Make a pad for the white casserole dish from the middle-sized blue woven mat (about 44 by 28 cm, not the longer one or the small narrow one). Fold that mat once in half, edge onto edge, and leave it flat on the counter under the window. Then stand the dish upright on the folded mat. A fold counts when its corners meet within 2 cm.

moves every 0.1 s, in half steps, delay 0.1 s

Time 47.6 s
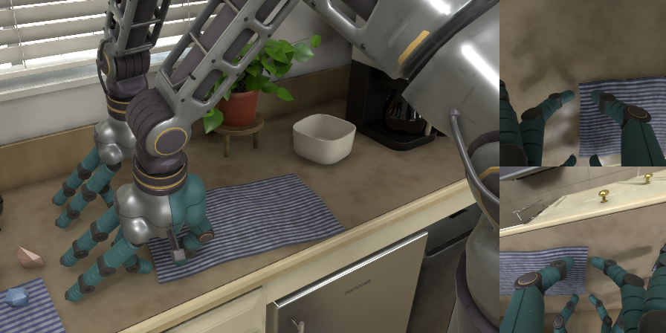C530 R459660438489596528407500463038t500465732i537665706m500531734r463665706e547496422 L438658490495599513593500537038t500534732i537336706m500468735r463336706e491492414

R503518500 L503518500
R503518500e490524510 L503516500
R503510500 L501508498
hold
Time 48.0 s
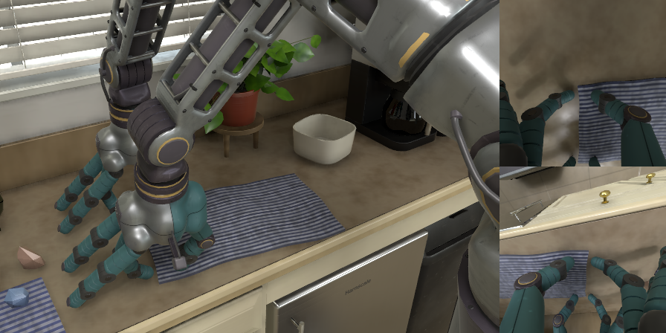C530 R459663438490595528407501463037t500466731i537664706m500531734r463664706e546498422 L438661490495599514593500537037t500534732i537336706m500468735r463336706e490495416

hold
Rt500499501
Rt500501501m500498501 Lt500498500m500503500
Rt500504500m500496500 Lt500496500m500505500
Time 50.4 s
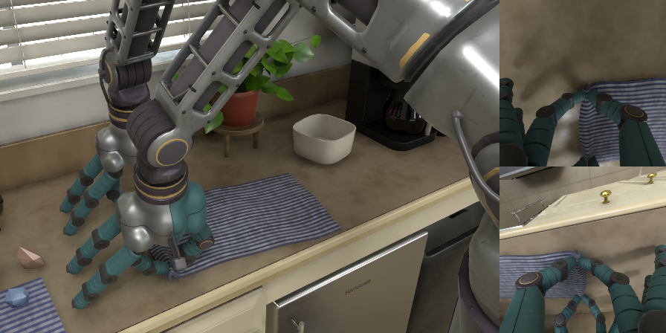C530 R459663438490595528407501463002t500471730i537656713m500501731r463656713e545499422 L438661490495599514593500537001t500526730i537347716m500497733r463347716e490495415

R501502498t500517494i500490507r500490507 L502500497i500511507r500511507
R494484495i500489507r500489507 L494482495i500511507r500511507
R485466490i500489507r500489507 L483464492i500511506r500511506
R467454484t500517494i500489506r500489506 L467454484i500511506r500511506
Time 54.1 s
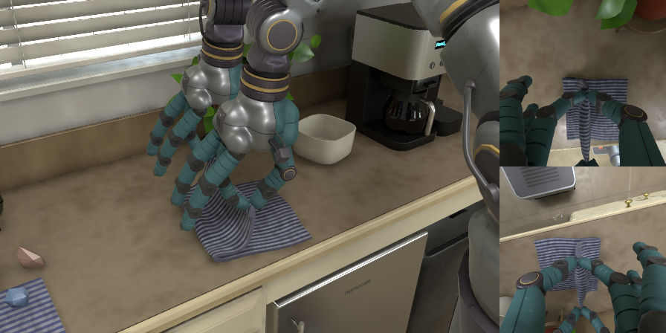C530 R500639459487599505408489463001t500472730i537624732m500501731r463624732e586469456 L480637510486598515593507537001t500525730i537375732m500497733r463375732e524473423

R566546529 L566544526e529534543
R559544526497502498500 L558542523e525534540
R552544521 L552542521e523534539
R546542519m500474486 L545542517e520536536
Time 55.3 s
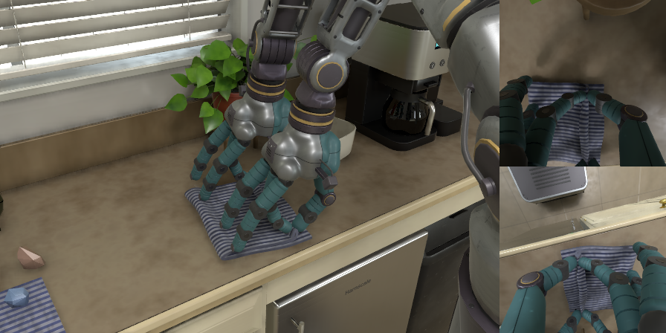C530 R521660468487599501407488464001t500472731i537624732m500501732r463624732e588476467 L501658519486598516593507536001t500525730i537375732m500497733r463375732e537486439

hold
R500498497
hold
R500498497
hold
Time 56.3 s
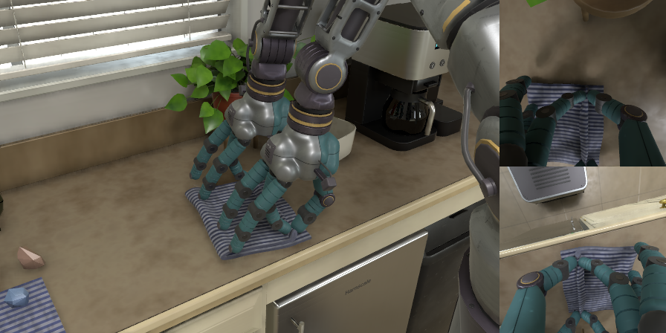C530 R520660468487599501407488464001t500472730i537631730m500502732r463631729e587476467 L501658520487598516593507536001t500525730i537370729m500495733r463370729e537487440

Rt500491502i500526481m500531503 Lt500514502i500479486m500470503r500479486
Ri500516487m500522503r500517487 Lt500511502i500485489m500478503r500485489
Rt500496501i500506494m500508501r500508493 Lt500505501i500490492m500492501r500490492
Ri500504496 Li500493494r500493494
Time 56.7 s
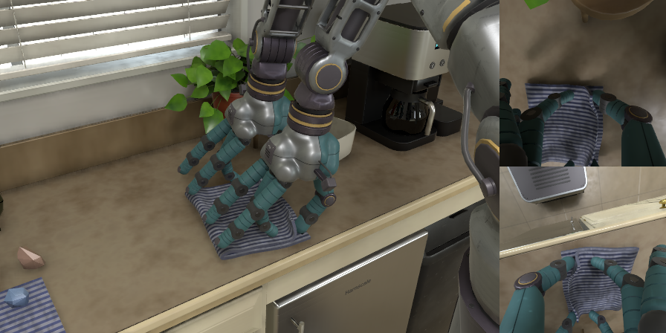C530 R520660468487599501407488464039t500465732i537657713m500533734r463661709e587476467 L501658521486598516593507536042t500536732i537341711m500466734r463341711e537487440

hold
Ri500504497
Ri500504496
Ri500506494
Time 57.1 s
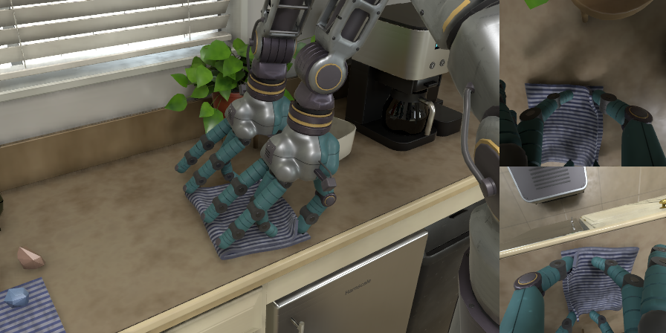C530 R520660468487599501407488464040t500465732i537656714m500533734r463664706e587476467 L501658521487598516593507536043t500537732i537336706m500465735r463336706e537487440

Ri500506494
R503496500i500510491 L504498498
R516496505 L516498502
R530498511 L531496509
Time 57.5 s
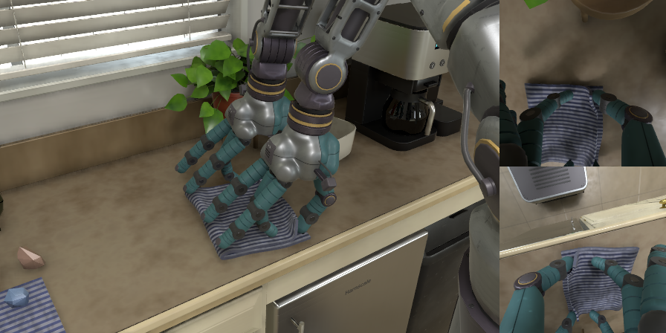C530 R520660468487599501407488464040t500465732i537656714m500533734r463664706e587476467 L501658521487598516593507536043t500537732i537336706m500465735r463336706e537487440

R539498512i500504497m500499500 L540496514
R541498512i500504496 L542496515
R540498514i500506494 L539498512
R539498512 L537496514
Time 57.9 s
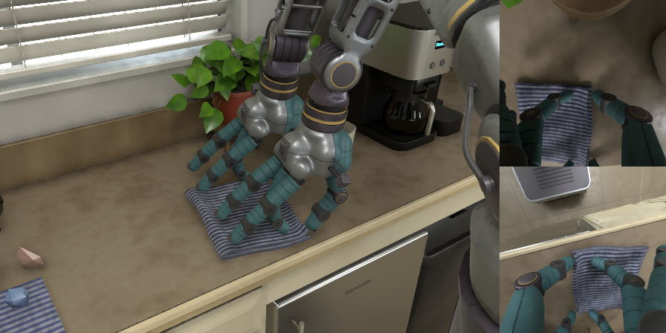C530 R528660471487599501407488464039t500465732i537660710m500532734r463664706e591475468 L509658524487598516593507537043t500537732i537336706m500465735r463336706e542487442

R539494512 L537492514
R537488511 L539488512
R533474510 L535474510e516496500
R527460508 L528460509e511486493
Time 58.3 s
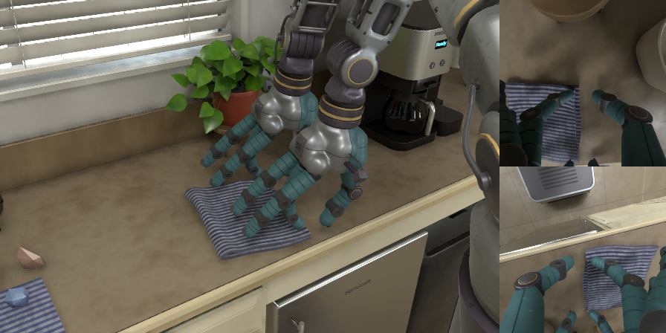C530 R535659474486599501408488464039t500465732i537664706m500532734r463664706e596472469 L516657527486598515593507537043t500537732i537336706m500465735r463336706e548487443

R519446502 L518442506e504476485
R509432502 L506430499e499468479
R508418503 L491420485e489458466
R513412513 L478416470e478450457
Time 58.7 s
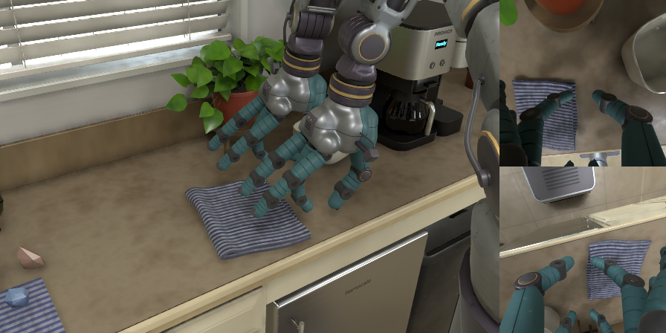C530 R539644476486599501408488464039t500465732i537664706m500532734r463664706e610463469 L519643527486598516593507536043t500537732i537336706m500465735r463336706e551478437

R529430538503494500500 L451434449498496499500e456458455
R542458566507488501500 L428460433498494496500e439468457
R552484586509484502500 L412480424497494495500e430480460
R551494594510484503500 L411482422497494495500e431482459
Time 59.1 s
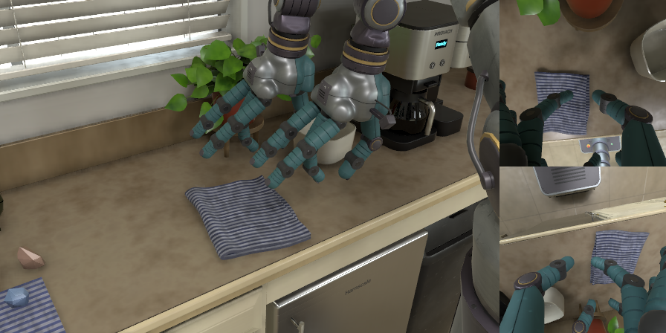C530 R547634488485599505411489456039t500465732i537664706m500532734r463664706e626459470 L506633515487598516592506539043t500537732i537336706m500465735r463336706e542468427

R551498593512484501500 L414480422495492496500e434484458
R548498594513486503500 L416478422495492496500e436486458
R542498596513486503500 L416478422495494496500
R532500599513486503500 L415480423497494498500
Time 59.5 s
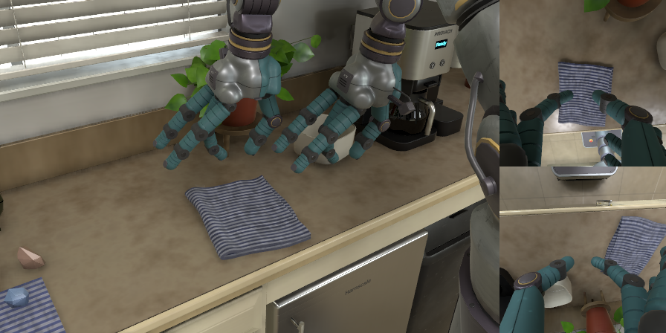C530 R555635506483598509416490446039t500465732i537664706m500532734r463664706e634460474 L491630501489598514590504543043t500537732i537336706m500465735r463336706e532465418

R517500605513484503500 L415480423497492498500
R510502604513484503500 L414478425497492498500
R504504605515486504500 L415480423497494495500
R499504606515486504500 L417480425497494495500
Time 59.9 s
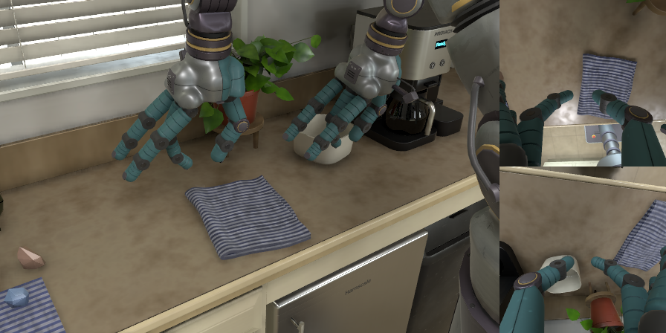C530 R559636531479596515425494435039t500465732i537664706m500532734r463664706e643467483 L471626484491599512588502547043t500537732i537336706m500465735r463336706e518461404

R494502605515486504500 L415480423497492498500
R494502605515486504500 L417478425497492498500
R497502602513486505500 L420478424497494498500
R498504590513488505500 L417478425497494498500
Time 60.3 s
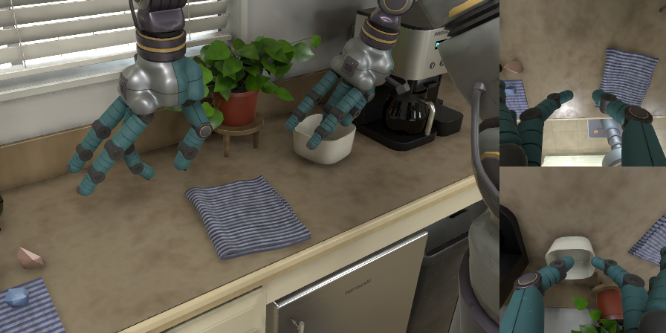C530 R557637550475595520432497427039t500465732i537664706m500532734r463664706e646474489 L455623470493599510586501551043t500537732i537336706m500465735r463336706e511459396

R498500557 L420480427497494498500
R498496519508498503500 L427482435497494498500
R498494499 L455488457
L484492482
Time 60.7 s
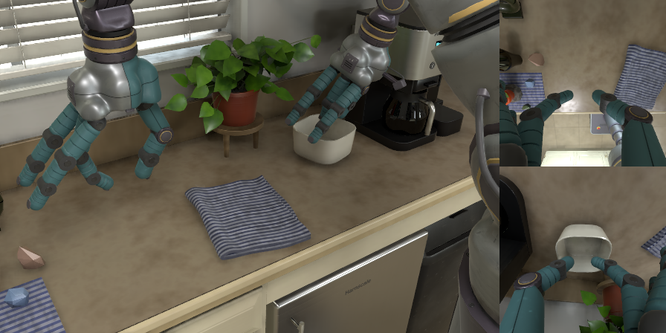C530 R557638561473594522435499424039t500465732i537664706m500532734r463664706e649480494 L439619456495599509584500554043t500537732i537336706m500465735r463336706e503460387

hold
R503498500 L506498502
hold
hold
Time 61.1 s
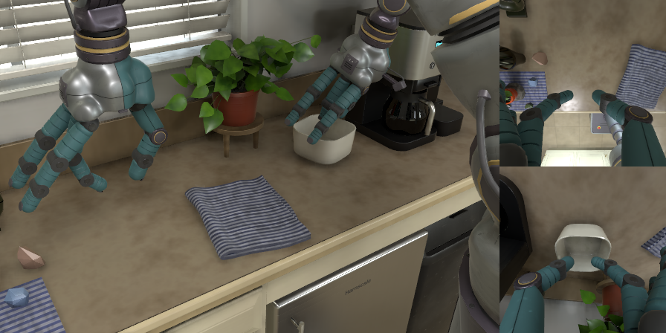C530 R557638561472593523435500424039t500465732i537664706m500532734r463664706e648479493 L439619455495600508584500554043t500537732i537336706m500465735r463336706e503460386

hold
R502496497 L503496500
L504496501
hold
hold
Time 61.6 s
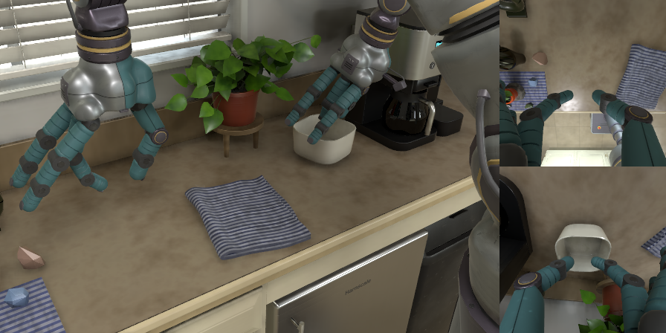C530 R557637560472593524435500424039t500465732i537664706m500532734r463664706e648479493 L439619455494600508584500554043t500537732i537336706m500465735r463336706e503460387

hold
Rt500496501i500498502m500505501r500498502
Rt500478506i500487511m500525506r500487511
Rt500451508i500470521m500554507r500470521
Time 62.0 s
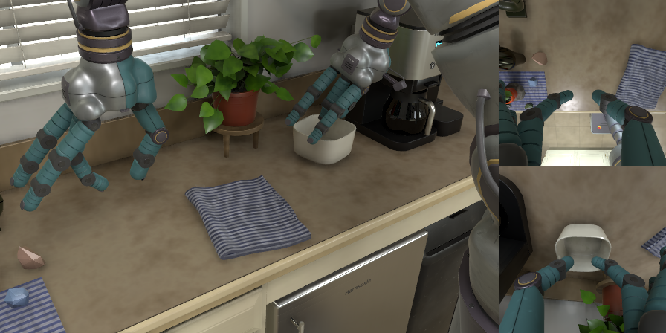C530 R557637560472593524435500424044t500463733i537663707m500535735r463663707e648479493 L439619455494600508584500554043t500537732i537336706m500465735r463336706e503460387

Rt500428500i500466522m500561502r500461523
Rt500440495i500470516m500555494r500466517
Rt500460492i500479509m500534493
Rm500518495
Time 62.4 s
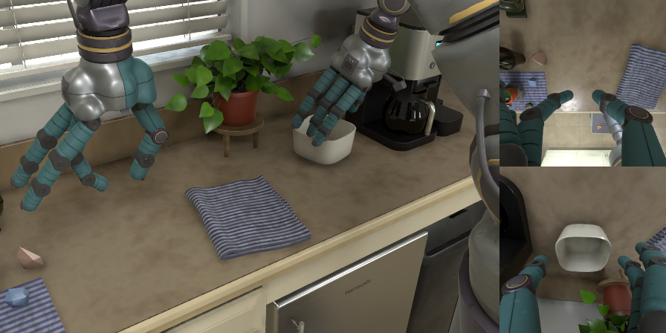C530 R557638561472593524435500424184t500393736i537625732m500605738r463621733e648479493 L439619455494600508584500554043t500537732i537336706m500465735r463336706e503460387

hold
Rt500496498
Rt500502499i500498500m500499500r500498500
R497508500t500511499i500492500m500493500r500492500
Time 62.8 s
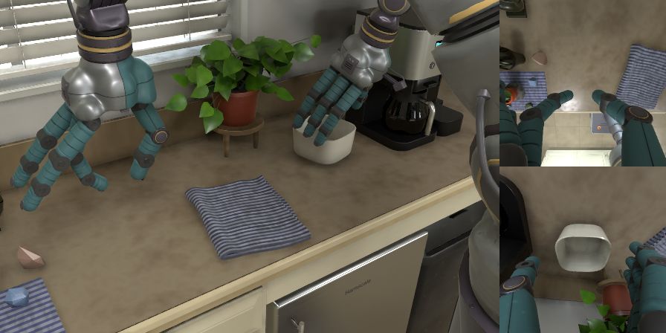C530 R557638560472593524435500424202t500382732i537617734m500616735r463617734e648479493 L439619455494600508584500554043t500537732i537336706m500465735r463336706e503460387

R492524504500502500500t500511500i500488500m500488500r500488500
R487538507500504500500t500510500i500488500m500489500r500488500
R484542510500504500500t500507500i500488500m500489500r500488500
R484544510500504500500t500506500i500495500m500496500r500495500e466542524
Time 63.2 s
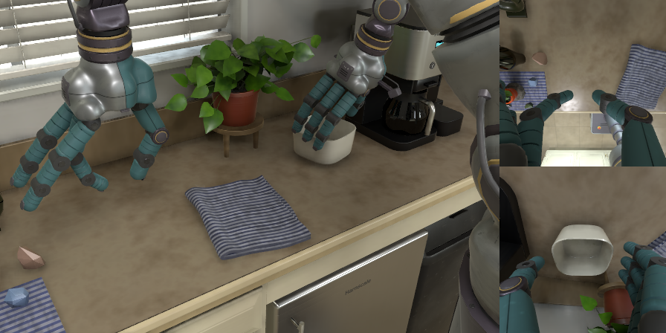C530 R555644562473593523434500425179t500395732i537603735m500603735r463602735e645482495 L439619455494600508584500554043t500537732i537336706m500465735r463336706e503460387

R487544510500504500500i500496500m500497500r500496500e464542523
R487540507501504498500t500499501i500498500r500497500e462536519
R487534507503504500500t500496499i500499500m500501499r500499500
R492520504t500502499m500498499
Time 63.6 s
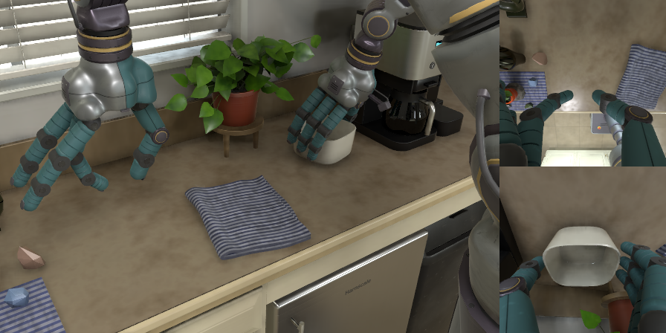C530 R551653564474594523432500427173t500398733i537597735m500598735r463597735e638489499 L439619455494600508584501554043t500537732i537336706m500465735r463336706e503460387

R499508502t500510501i500495501m500496501r500495501
Rt500502500i500499500m500499500r500500499
Rt500500499i500501500r500501500
Rt500498499i500500499m500500499r500500499
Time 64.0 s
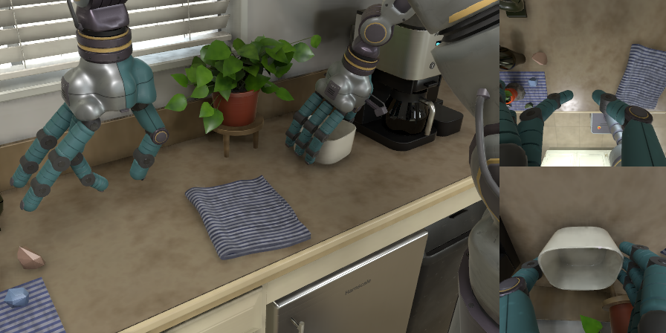C530 R551656565474594524431500428167t500401733i537596735m500597735r463596735e635491500 L439619455494600508584500554043t500537732i537336706m500465735r463336706e503460387

R501496498t500505499i500494499m500494499r500493500
Rt500511500i500489500m500488500r500488500
Rt500512500i500488500m500487500r500487500
Rt500509500i500487500m500487500r500487500
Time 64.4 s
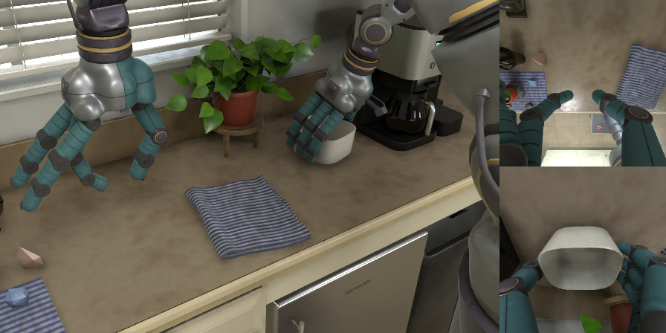C530 R551656565474594524431500428148t500410732i537586734m500586734r463585734e635491500 L439619455494600508584500554043t500537732i537336706m500465735r463336706e503460387

Rt500506500i500488500m500487500r500487500
Rt500493500i500488500m500487500r500498500
Rt500504501i500498500m500496500r500496500
Rt500519502i500495501m500493501r500491501
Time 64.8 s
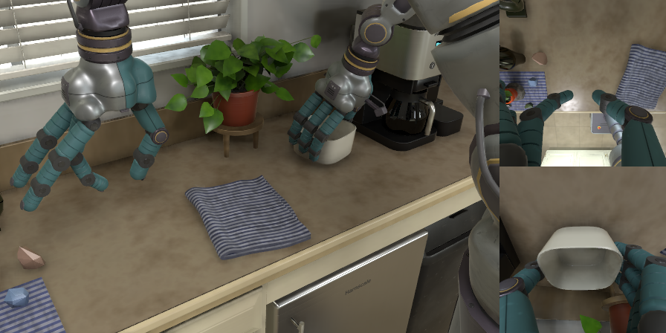C530 R550656565474594524431500427143t500407732i537575734m500578734r463579734e635491500 L439619455494600508584500554043t500537732i537336706m500465735r463336706e503460387

Rt500535501i500491501m500488501r500485501
Ri500488500m500486500r500484500
Rt500532499i500481499m500478499r500477499
Ri500480499r500476499
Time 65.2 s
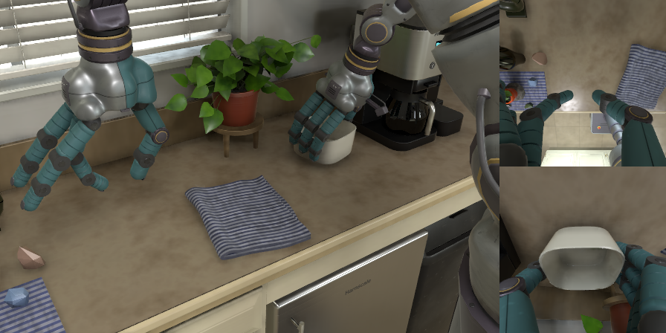C530 R551656565474594524431499428138t500414732i537578735m500581735r463580735e636491500 L439619456494600508584500554043t500537732i537336706m500465735r463336706e503460387

R499480494
R498460493
R493442489
R489434479
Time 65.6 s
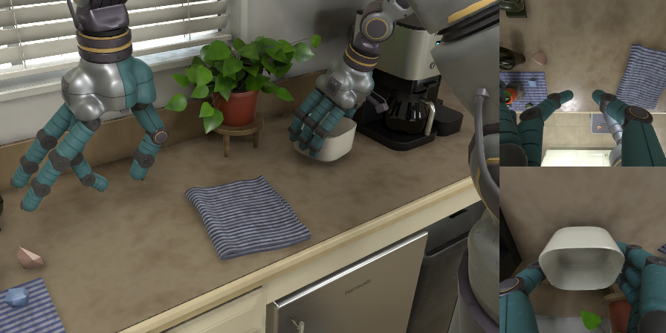C530 R551652565474593524431500428138t500414731i537577735m500580734r463579735e637489499 L439619456494600508584500554043t500537732i537336706m500465735r463336706e503460387

R490452480
hold
hold
hold
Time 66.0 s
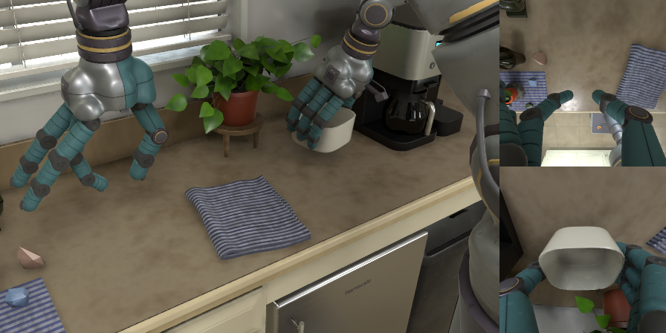C530 R549645562475594525431500428138t500414731i537577735m500580734r463579735e637484496 L439619455494600508584500554043t500537732i537336706m500465735r463336706e503460387

hold
hold
hold
R502490497
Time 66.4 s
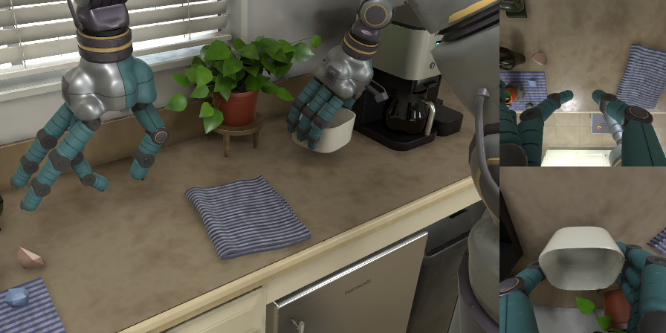C530 R549645562474594524431500427138t500414731i537577735m500580734r463579735e638484496 L439619455494600508584500554043t500537732i537336706m500465735r463336706e503459387

hold
hold
hold
R484492478500504500500
R466490456500510500500
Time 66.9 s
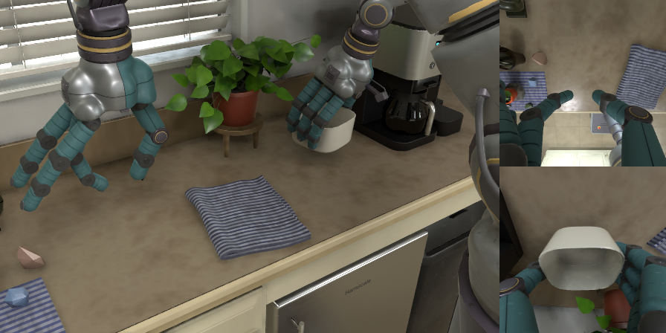C530 R549645562474594524431500427138t500414731i537577735m500580734r463579735e638484496 L439619455494600508584500554043t500537732i537336706m500465735r463336706e503460387

R446488432500514500500
R436486422501514498500
R433486414501516498500
R433488414501516498500
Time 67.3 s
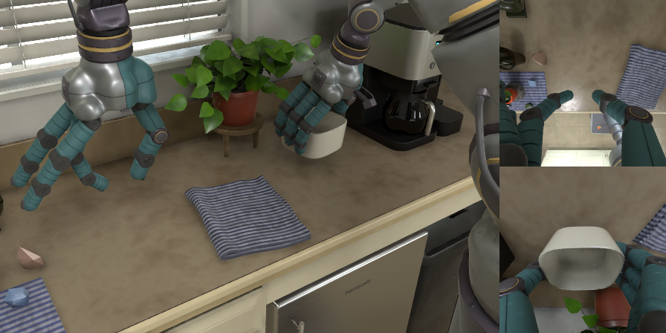C530 R540644551476593526425499434138t500414731i537577735m500580734r463579735e624478489 L439619456494600508584500554043t500537732i537336706m500465735r463336706e503459387

R434488415501516498500
R434488415500516497500
R434490415500516497500
R434490415500516497500
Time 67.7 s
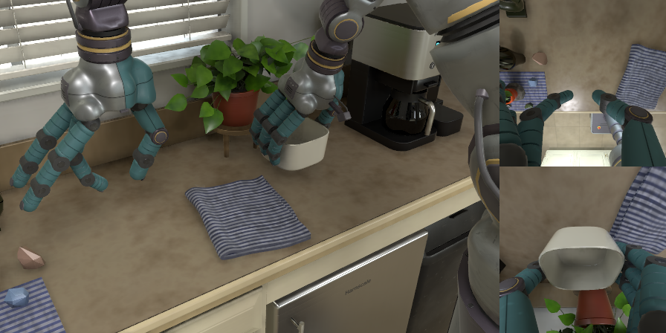C530 R526643534479593529417499444138t500414731i537577735m500580734r463579735e603472475 L439619455494600508584500554043t500537732i537336706m500465735r463336706e503460387

R434488415500516500500
R436488417500516500500
R437488418500514500500
R439492419500514500500
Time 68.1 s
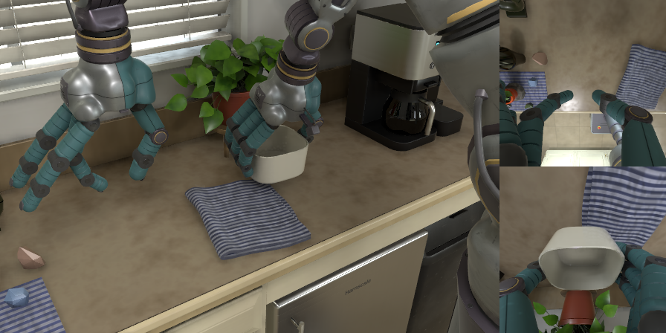C530 R511642516484593532410500455138t500414731i537577735m500580734r463579735e588471461 L439619455494600508584500554043t500537732i537336706m500465735r463336706e503460387

R447500431500510500500
R458510444500506500500
R472524465499502502500
R483532479
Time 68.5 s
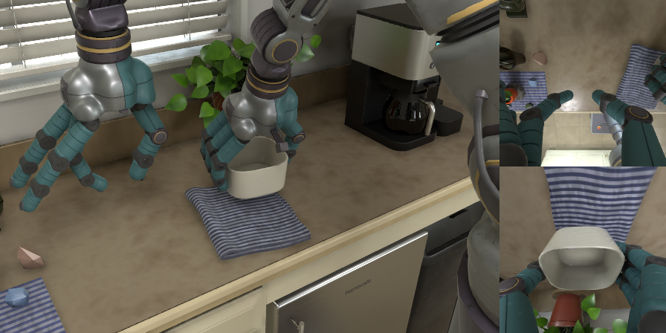C530 R500644502488593534407501464138t500414731i537577735m500580734r463579735e576474451 L439619455494600508584500554043t500537732i537336706m500465735r463336706e503459387

R497530490
R504520495
R508514499
R507512501
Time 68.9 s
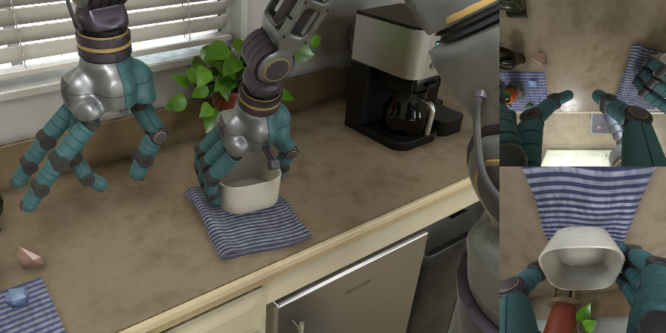C530 R497651499487594533407500464138t500414731i537577735m500580734r463579735e570478449 L439619455494600508584500554043t500537732i537336706m500465735r463336706e503459387

R506506499500500500500
hold
R504494498
hold
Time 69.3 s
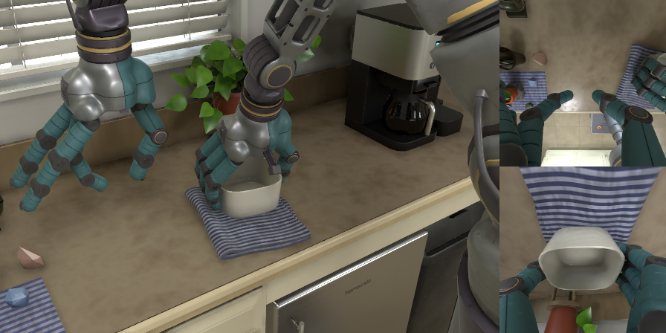C530 R498654499487594533407500464138t500414731i537577735m500580734r463579735e569479449 L439619455494600508584500554043t500537732i537336706m500465735r463336706e503459387

R503498500t500523501i500486500m500484500r500483500
Rt500508501i500495500m500494500r500494500
Rt500499500i500501500m500501500r500501500
Rt500499500i500501500m500501500r500501500
Rt500499500i500502500m500502500r500502500
Rt500499500i500502500m500502500r500502500
Rt500496500i500507500m500506500r500506500
Rt500490500i500513500m500510500r500511500
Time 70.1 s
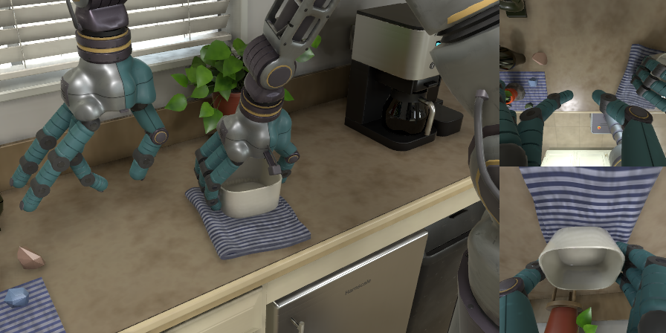C530 R498654499487594533407500464144t500411731i537580735m500583734r463582735e569480449 L439619455494600508584500554043t500537732i537336706m500465735r463336706e503460387

Rt500485500i500515500m500512500r500513500
Rt500492501
Rt500498501
hold
